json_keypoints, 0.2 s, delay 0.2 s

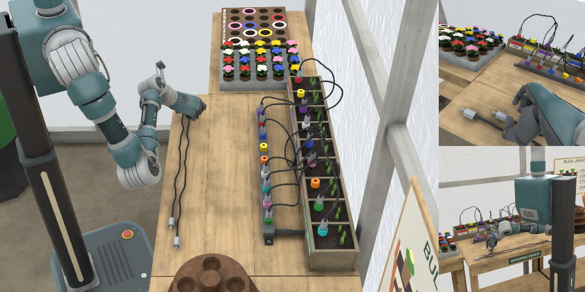R 421 40 33, 16 35 -92, 91 -42 -1, 15, tips 17 26 106, 17 68 108, 6 43 74, -10 40 66, -21 39 59. Base. Camera -40 -1353 1192, 28 69 -67, 92 -40 -3
{"arm": {"points": [402.5, -2.3, 144.1, 405.7, 47.4, 33.5, 437.1, 32.9, 33.3], "thumb": [17.5, 25.9, 106.0], "index": [17.3, 67.7, 107.6], "middle": [6.5, 43.5, 74.2], "ring": [-9.9, 40.2, 66.4], "little": [-21.5, 39.2, 59.3]}, "base": [0.0, 0.0, 0.000]}

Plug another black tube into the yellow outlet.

{"arm": {"points": [408.5, 9.0, 114.5, 411.7, 58.7, 3.9, 443.3, 44.1, 3.7], "thumb": [17.5, 25.0, 106.3], "index": [17.3, 67.6, 107.6], "middle": [6.5, 43.5, 74.1], "ring": [-9.5, 40.2, 67.0], "little": [-21.5, 39.2, 59.7]}, "base": [-0.1, 0.0, 0.000]}
